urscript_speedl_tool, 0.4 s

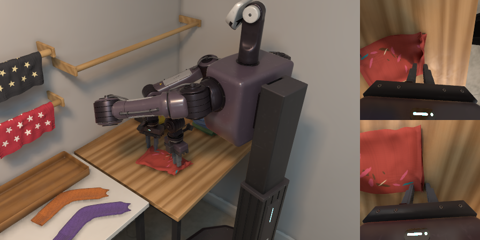R -108 1008 1313, 1 100 -6, -90 4 44, 30. L 13 973 1156, 7 100 -1, 63 -5 -78, 16. Base. Camera 1822, 1 54 84, 100 -3 0

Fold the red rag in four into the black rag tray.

speedl(in_tool([-0.002, -0.006, 0.000, 0.01, 0.00, 0.00]), a=5) # right
rq_move(225) # right
speedl(in_tool([0.015, -0.004, 0.039, -0.13, -0.01, 0.25]), a=5) # left
rq_move(218) # left
set_base([0.000, 0.000, 0.000])
